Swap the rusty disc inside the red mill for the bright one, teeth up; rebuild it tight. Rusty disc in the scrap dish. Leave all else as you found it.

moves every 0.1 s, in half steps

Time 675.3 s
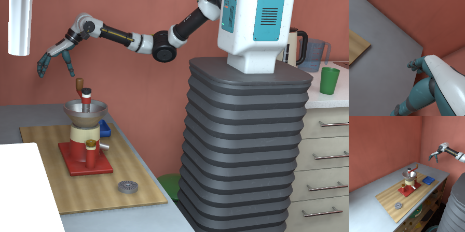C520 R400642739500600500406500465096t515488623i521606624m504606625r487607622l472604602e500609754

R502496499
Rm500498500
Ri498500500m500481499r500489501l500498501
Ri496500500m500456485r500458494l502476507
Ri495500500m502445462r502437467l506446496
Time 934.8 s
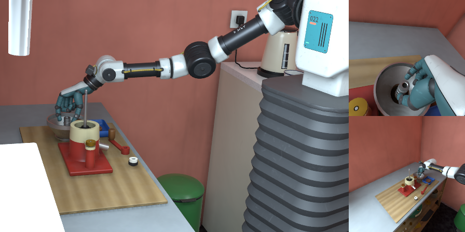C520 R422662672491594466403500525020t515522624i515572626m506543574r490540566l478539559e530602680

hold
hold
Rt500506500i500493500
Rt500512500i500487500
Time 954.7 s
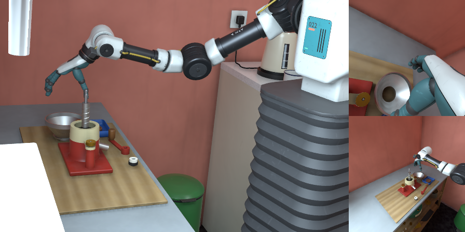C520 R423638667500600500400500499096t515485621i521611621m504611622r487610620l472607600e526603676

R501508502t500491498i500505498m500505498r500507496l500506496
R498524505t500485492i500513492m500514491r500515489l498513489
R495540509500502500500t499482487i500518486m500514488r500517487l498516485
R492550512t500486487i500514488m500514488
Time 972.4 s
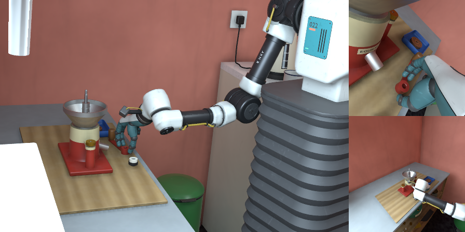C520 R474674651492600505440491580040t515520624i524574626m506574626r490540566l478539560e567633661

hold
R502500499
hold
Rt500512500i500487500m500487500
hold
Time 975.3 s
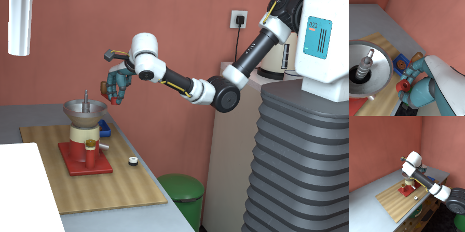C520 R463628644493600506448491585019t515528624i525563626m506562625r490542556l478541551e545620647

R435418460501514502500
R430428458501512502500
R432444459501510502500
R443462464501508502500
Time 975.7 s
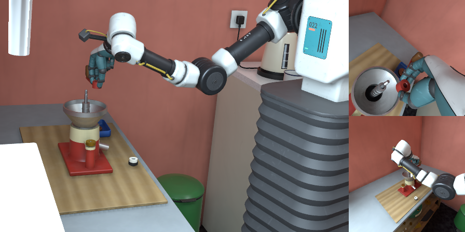C520 R449615636493600507455491589019t515528624i525563626m506562625r490542556l478541551e532602636

R464484476500506500500
R481498486
R494502496499502503500
hold
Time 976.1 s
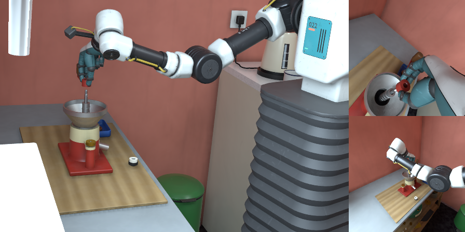C520 R443614632493600507458491590019t515528624i525563626m506562625r490542556l478541551e528595633

Rt503521494i497488496r500501500
hold
hold
hold
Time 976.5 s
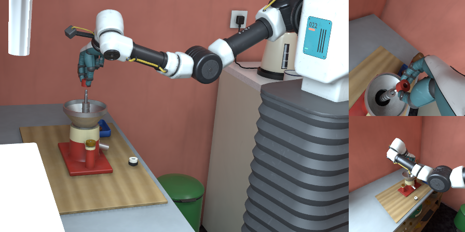C520 R443614632493600506458491590019t516528624i523563626m506562625r490543556l478541551e529595633

hold
R504496500
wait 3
R504498498504500498500
R504502498
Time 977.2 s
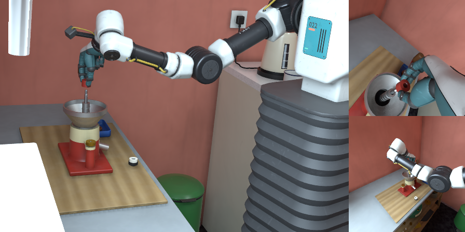C520 R443614633493600507458491590019t516528624i523563626m506562625r490543556l478541551e529595633

R502504499506500499500
R502508499508500499500
R502514499
R502518499
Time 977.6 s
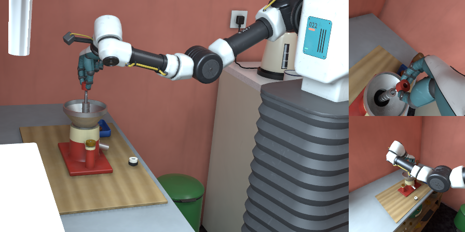C520 R443617633494599511458488590019t516528624i523563626m506562625r490543556l478541551e529595632

R503522501
R504524500
R504524500501500502500
R504524498
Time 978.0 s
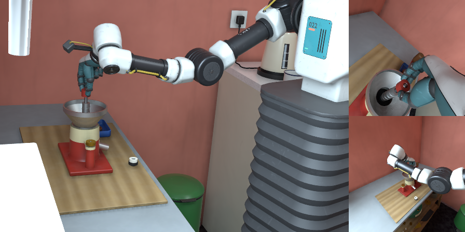C520 R443622633494599511458487590019t516528624i523563626m506562625r490543556l478541551e530597633

R504522498
R504518498
R504512498t501520494m499491497
R504506498
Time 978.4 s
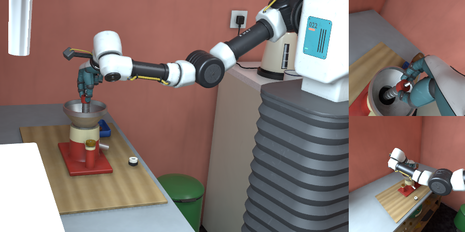C520 R443627633494599511458487590019t515528624i523563626m506562625r490543556l478541551e531598633

hold
hold
hold
R503498501t501510497i499494498m500495498
Rt500499500i500499500m500499500
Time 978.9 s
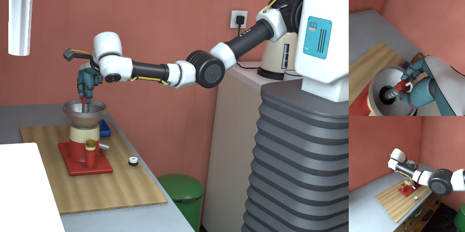C520 R443627633494599511458487590020t515528624i523563626m506562626r490543556l478541551e531598633

Rt500498500i500502500m500502500
Rt500496500i500504500m500504500
R504498498t500491500i500511499m500512499r500499502l500499502
Rt500490500i500511499m500514499r500500504l500499504
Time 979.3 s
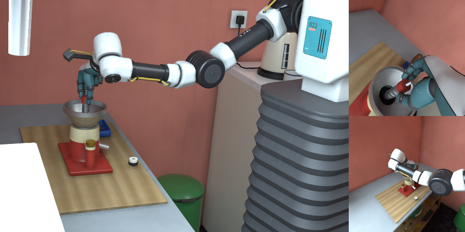C520 R443628633494599511458487590034t515521624i524571625m506570625r490542557l478541552e531598633

Rt500495500i500507500m501510499r500499504l500499503
Rm501502500r500497504l501499505
R503488501t501502500i500499500r500498504l501499504
R503478501m500498500r500498504l501499504
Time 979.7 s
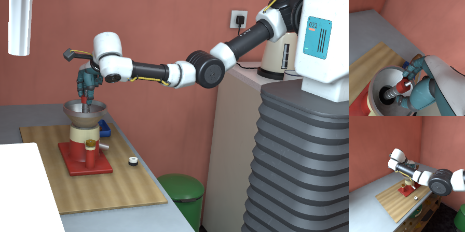C520 R443627633494599511458487590041t515519624i524575625m507576625r490540563l478539558e531598633

R502462499t500501500r500500502
R504446498m500499500r500500502
R504446498
R504456500
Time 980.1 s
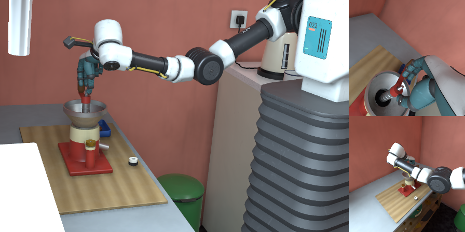C520 R443618633494599511458487590040t515519624i523574625m506575625r490540565l479539559e529596632

R503474501r500500501
hold
hold
R504496498
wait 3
Rt500499501i500502501m500499500
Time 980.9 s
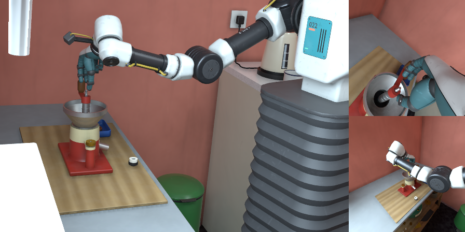C520 R443616633494599511458487590040t515519624i523574625m506574625r490540566l479539559e529595632

Rt500492501i499510502m499491497
Rt500482501i496520501m498478480
Rt500474499i494526498m499471461
Rt500476498i493521497m501480456
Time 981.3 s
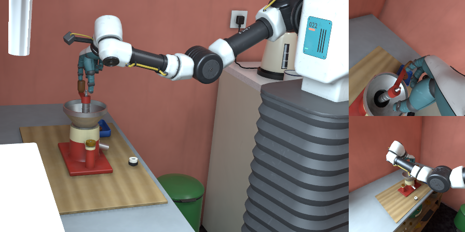C520 R443616633494599511458487590060t515498625i519598626m505547596r490540566l479539559e529595632

hold
Rm501498490
Rm500500496
Rm500500498
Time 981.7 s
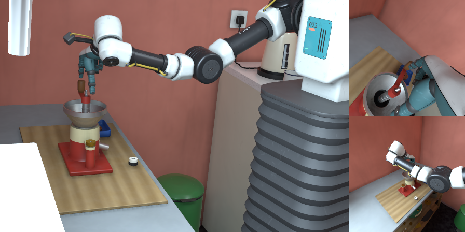C520 R443616633494599511458487590071t515488623i515605624m506543576r490540566l479539559e529595632

hold
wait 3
R513500499499488498500t500506501i499494501
R525504498497476499500t500517502i499483502
R534510498497466499500t500516501i500484501
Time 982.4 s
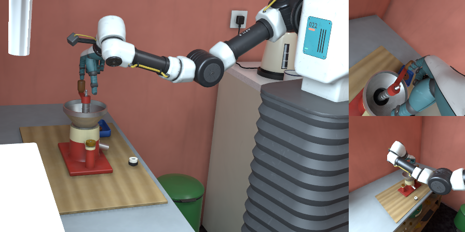C520 R445617632494599510451488586061t515495624i515598625m506543575r490540566l479539559e531599633

R538510497497462499500t500513500i500487500
R540512496497460499500t500511500i500489500
R540512496499460498500t500515500i500488500
R539514494498458496500t500504500i500496500
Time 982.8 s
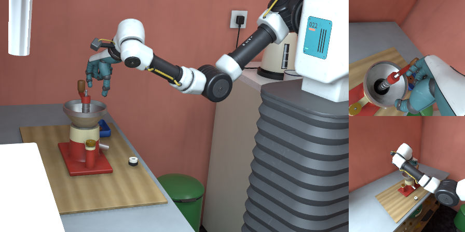C520 R452620632492599507430490570035t515512625i515581626m506543575r490540566l479539559e539611639

R539514494498458496500t501507500i501496500m500500499r500501499
R540512496498460496500t500502500i500495500m500500499r500501500
R540512496499460498500i500495500m500501500
R540514496498458496500t500503500i500496500m500500501r500500501
